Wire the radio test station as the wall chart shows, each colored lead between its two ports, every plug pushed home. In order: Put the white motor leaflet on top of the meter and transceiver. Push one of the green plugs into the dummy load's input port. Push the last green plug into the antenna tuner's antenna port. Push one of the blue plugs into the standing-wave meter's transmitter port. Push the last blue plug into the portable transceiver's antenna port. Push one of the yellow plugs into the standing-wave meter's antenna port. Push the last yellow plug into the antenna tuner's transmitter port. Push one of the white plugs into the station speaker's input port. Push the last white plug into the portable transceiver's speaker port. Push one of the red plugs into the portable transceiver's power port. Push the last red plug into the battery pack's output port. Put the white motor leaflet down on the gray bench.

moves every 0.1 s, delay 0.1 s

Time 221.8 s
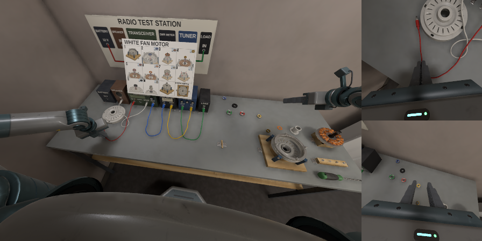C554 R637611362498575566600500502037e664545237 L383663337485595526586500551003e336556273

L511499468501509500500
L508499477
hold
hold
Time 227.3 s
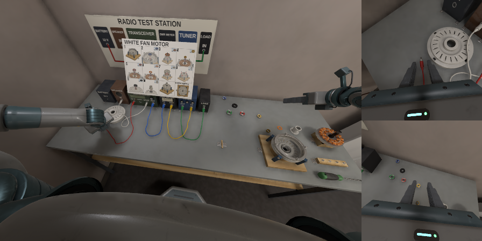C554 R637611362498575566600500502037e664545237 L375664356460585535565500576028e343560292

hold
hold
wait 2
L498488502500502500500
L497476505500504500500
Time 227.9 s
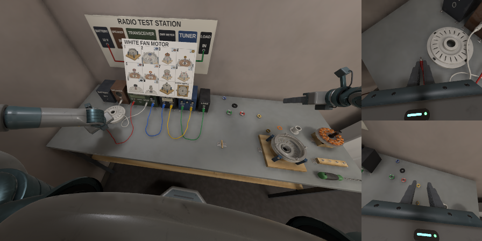C554 R637611362498575566600500502037e664545237 L375664356460585535565500576011e343560292

L496461511500507500500
L494455516501510500500
L491461524501516501500
L488473530501521501500
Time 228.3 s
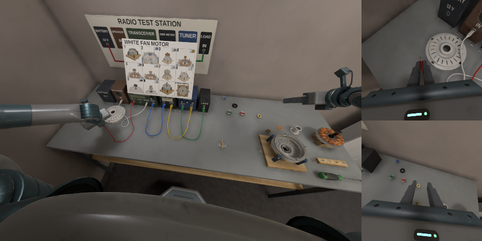C554 R637611361498575566600500502037e664545237 L374654359463585537571500571011e340556286

L485485535501525501500
L484492538502526501500
L483496538502527500500
L483497538502527500500
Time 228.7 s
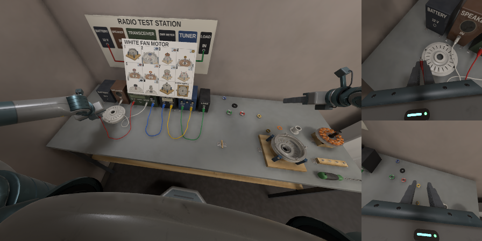C554 R637611362498575566600500502037e664545237 L370649370472584546586500551011e338555280

L484497538502527500500
L484497538502527500500
L484497539502527501500
L485499539502527500500
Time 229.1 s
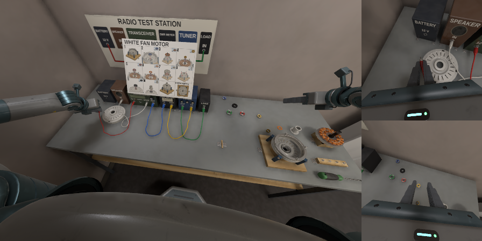C554 R637611362498575566600500502037e664545237 L365649382487584553597500524011e337555279

L487504539502526500500e506499519
L490510538503524500500e509499525
L494516534503520501500
L498518528502515501500
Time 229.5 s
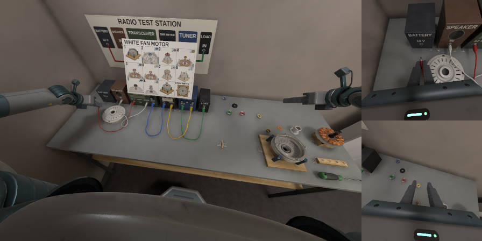C554 R637611362498575566600500502037e664545237 L361651394503583556600499497011e340555285

L500515518501510501500
hold
L500503503
hold
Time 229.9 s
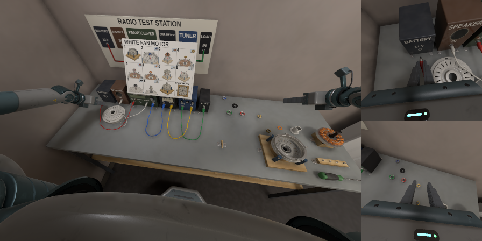C554 R637611361498575566600500502037e664545237 L361655400508582556599500486011e342555290

hold
hold
L502499507498500500500
L503498515496500501500
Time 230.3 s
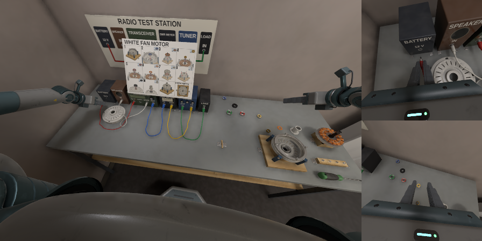C554 R637610361498575566600500502037e664545237 L361655400508582556599500486011e342556291

L504497518496500501500
L504498517
L503498513498500500500
L501498511
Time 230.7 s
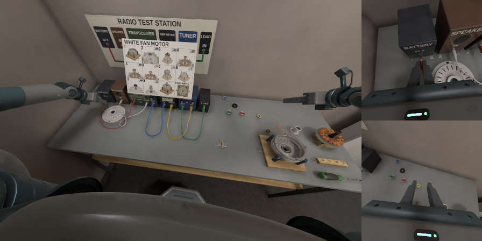C554 R637611361498575566600500502037e664545237 L362655405508584553599500486011e345556297

L502498509500500500500
L501499509
hold
hold
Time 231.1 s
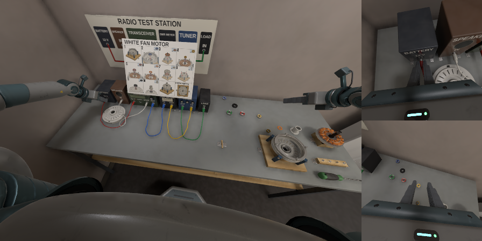C554 R637610361498575566600500502037e664545237 L362655408508585552599500486011e347556299

hold
L500499503
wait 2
L501499506
L501499509
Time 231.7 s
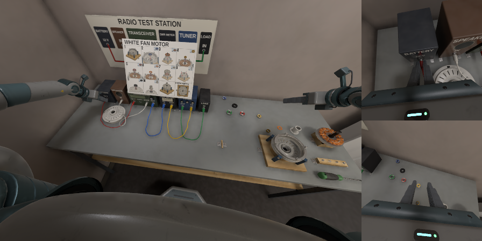C554 R637611362498575566600500502037e664545237 L362655409508585552599500486011e347556300

L502499512
L502499512
L502499511
L501499510
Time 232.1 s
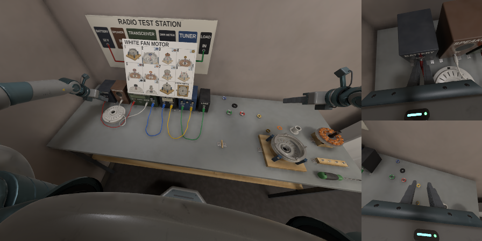C554 R637610362498575566600500502037e664545238 L362655411507586551599500486011e348557303

L501499507
L500499504
L500499501
L500499499
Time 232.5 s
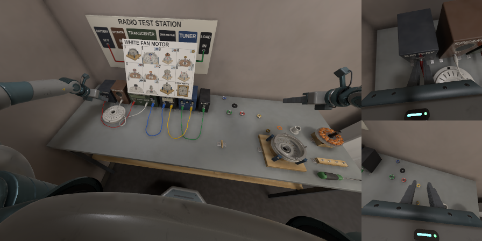C554 R637611362498575566600500502037e664545238 L362655410507586551599500486011e348556302

L500499497
L500499496
hold
hold
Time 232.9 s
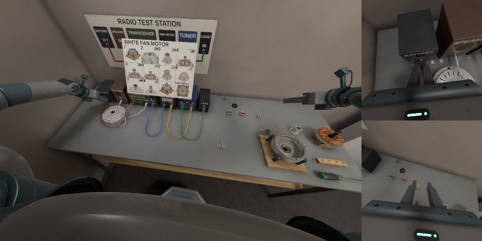C554 R637611361498575566600500502037e665545237 L362655409507585553599500486011e347556299

hold
R490497503502496501500 L501499497500500500526
R477496510504492503500
R460494518506486506500
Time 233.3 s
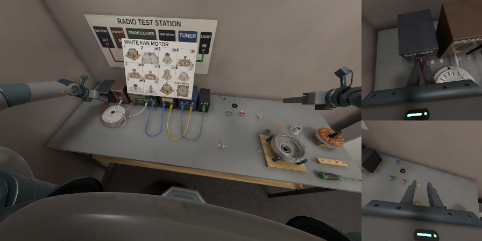C554 R634610362495574567600501505037e664545237 L362655409507585553599500486037e347556299

R446492524508482508500 L500497498
R437490529509479510500e494494534 L499491495501501499500
R432489531509478511500 L499481491503503499500
R430488531509477513500 L498467484505504499500
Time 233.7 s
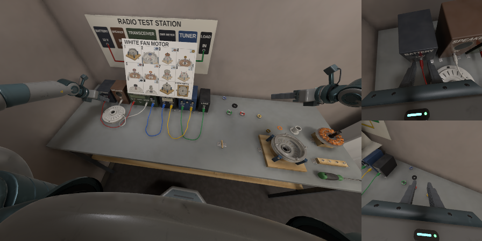C554 R617608371475567570596509526037e663543246 L362653408508584554599500485037e346556297

R429487530508477513500 L498456478507506499500
R428487530508477514500 L498448472508507498500
R427487531507477514500 L498446466508507498500
R426487531506477515500 L497450461508507498500
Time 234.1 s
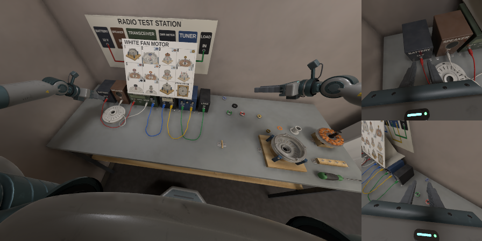C554 R595605381450557565585519549037e660546259 L361639401513580559598500479037e339553283

R425487530505477516500 L497456457507506498500
R424486529504477517500 L497465459506505498500
R424486529503477517500 L497473464504504498500
R424486529502478517500e458541564 L499483476
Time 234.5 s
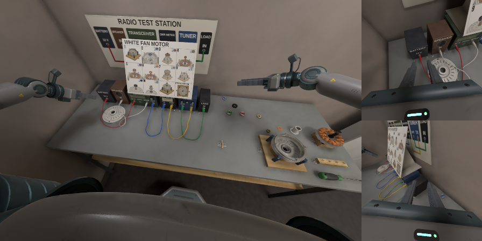C554 R572601391427545552566529569037e652559277 L360628388517575564597500474037e334553265

R425486529501478517500e450537567
R425486529499478517500 L501496495501501500500
R425486529498478517500
R426487528496479516500 L500498498
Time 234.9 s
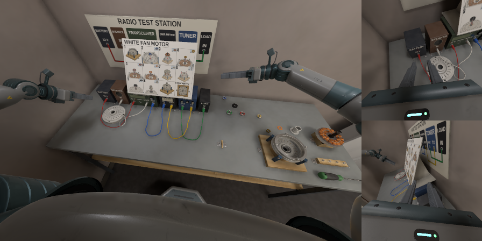C554 R549598400410530532542540582037e636570297 L360626385518574564596500472037e333553261

R428487527496480515500
R437488523495482513500
R448489519496486510500
R467493511497491506500
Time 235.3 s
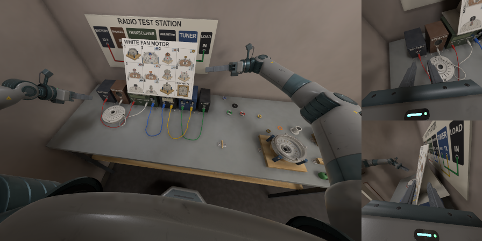C554 R529594408402518511518548586037e611574316 L360626385519574564596500472037e334553260

R483495505
hold
hold
hold
